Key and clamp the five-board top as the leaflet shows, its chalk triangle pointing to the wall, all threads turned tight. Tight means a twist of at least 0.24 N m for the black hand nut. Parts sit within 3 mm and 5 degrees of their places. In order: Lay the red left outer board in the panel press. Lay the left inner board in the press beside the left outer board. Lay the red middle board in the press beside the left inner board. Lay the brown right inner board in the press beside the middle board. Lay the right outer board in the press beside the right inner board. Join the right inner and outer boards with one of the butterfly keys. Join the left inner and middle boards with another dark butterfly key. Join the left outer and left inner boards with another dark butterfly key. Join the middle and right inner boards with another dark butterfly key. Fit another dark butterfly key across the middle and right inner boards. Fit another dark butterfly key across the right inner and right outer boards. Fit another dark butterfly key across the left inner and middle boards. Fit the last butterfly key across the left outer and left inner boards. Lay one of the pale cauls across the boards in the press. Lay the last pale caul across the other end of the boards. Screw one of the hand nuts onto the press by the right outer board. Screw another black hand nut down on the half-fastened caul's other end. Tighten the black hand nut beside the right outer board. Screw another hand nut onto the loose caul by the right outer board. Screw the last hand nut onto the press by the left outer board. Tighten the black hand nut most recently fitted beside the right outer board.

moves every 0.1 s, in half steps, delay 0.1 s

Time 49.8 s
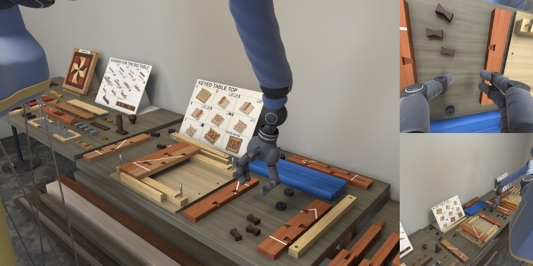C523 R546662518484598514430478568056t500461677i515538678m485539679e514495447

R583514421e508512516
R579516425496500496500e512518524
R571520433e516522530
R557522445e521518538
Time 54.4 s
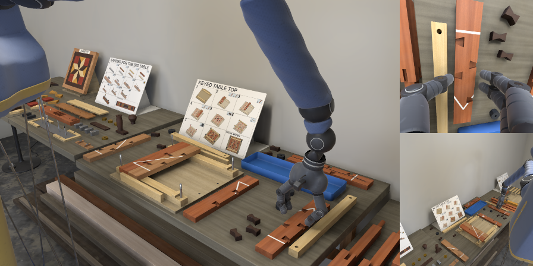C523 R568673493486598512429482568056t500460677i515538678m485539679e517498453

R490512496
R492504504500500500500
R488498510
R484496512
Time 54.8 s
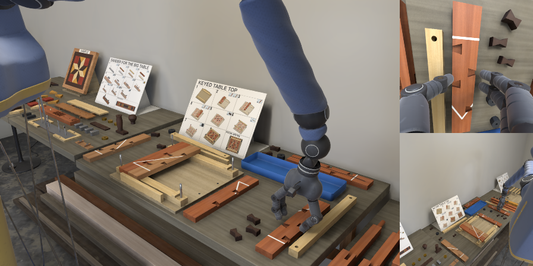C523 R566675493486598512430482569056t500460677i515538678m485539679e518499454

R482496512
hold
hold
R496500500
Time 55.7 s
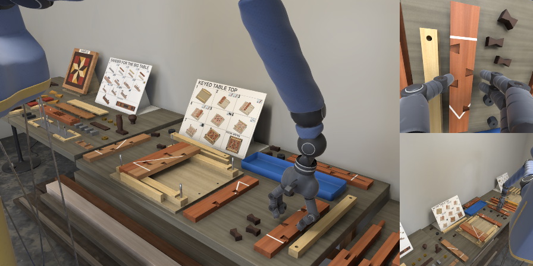C523 R566675493486598512430482569056t500461677i515538678m485539679e518498454

R502506496
R494504504
R488498508
R486496510t500499500
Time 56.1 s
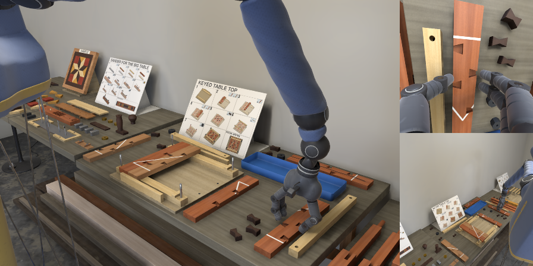C523 R566676493486598512430482569056t500460677i515538678m485539679e518499455

R488496510
R492496506
Re500512502
hold
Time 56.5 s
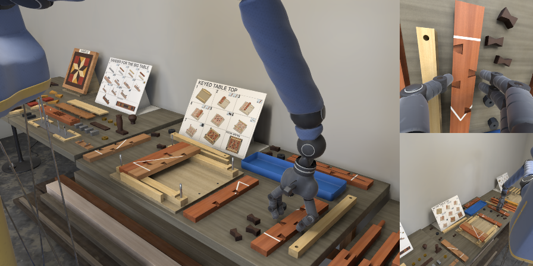C523 R564676495486598512430482569057t500459677i515538678m485539679e518499454

Rt500501499
R500498500
R514504506502504500500t500502500
R528508512502506498500
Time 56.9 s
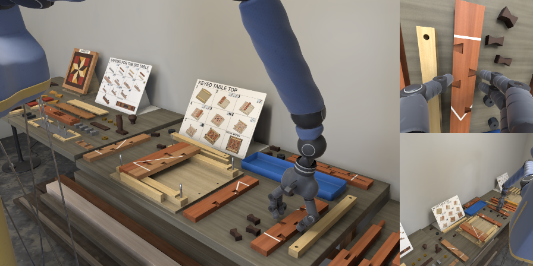C523 R566677495486598513431481570056t500460676i515538678m485539679e518500455

R520508510
R506506504t500504500i500496500m500495499
Rt500511500i500489500m500488499
Rt500507499i500494500m500493499
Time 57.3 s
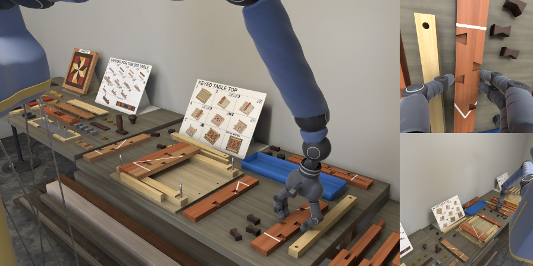C523 R569679497487598513432482571049t500465677i515536678m485536678e519502458

Rt500504499
Rt500507498i500495499m500494499
Rt500508498
Ri500494499m500493499
Rt500509498i500493499m500492499
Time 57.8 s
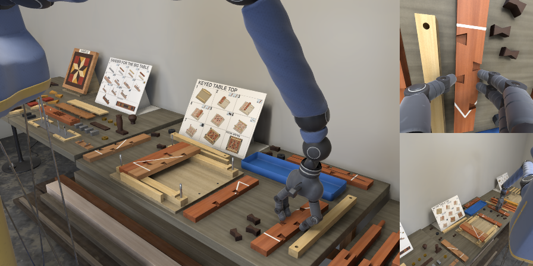C523 R569678497487598513432481571044t500467676i515533678m485533678e519502458

hold
R496498500t500510497i500492498m500491498
R492486504
R486472510t500512497i500491498m500490498
R470456524
R449442541500500502500t500513497i500489497m500488497
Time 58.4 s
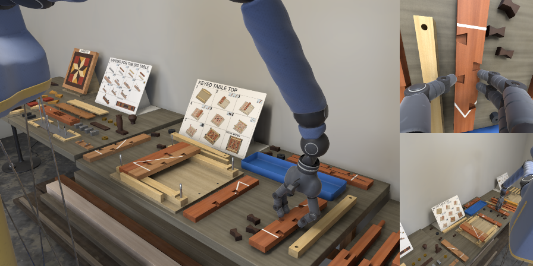C523 R566673500487598513432482571043t500467676i515533678m485533678e517499453

R429442557e486490472
R417448571t500514496i500487496m500487496e488494476
R413454579502498504500e494498488
R413456577t500515496m500486496
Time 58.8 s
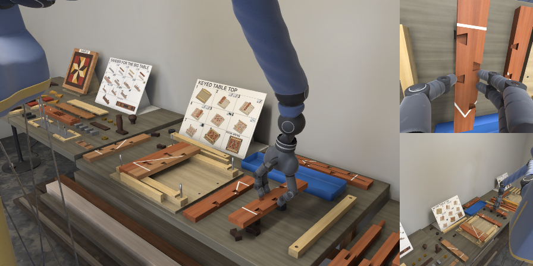C523 R549662514486598513432481570043t500468676i515533678m485533678e514495446

R413458579t500516495i500486496m500485496
R411460579
R409462579502498504500t500518495i500484496m500484496
R411464577e508512514
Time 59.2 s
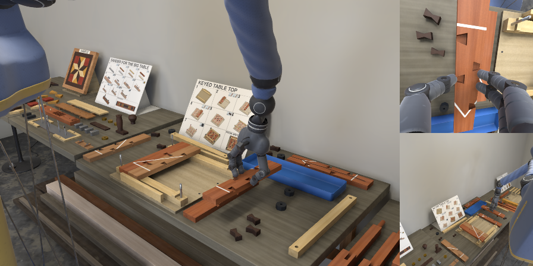C523 R530654532485598513431480570043t500468676i515533678m485533679e514494446

R409466579502498504500t500519494i500483495m500483495e510518522
R409470579t500519494i500482495m500482494e516514532
R409478577500498504500e521518542
R409488581502498504500t500521493i500481494m500480493
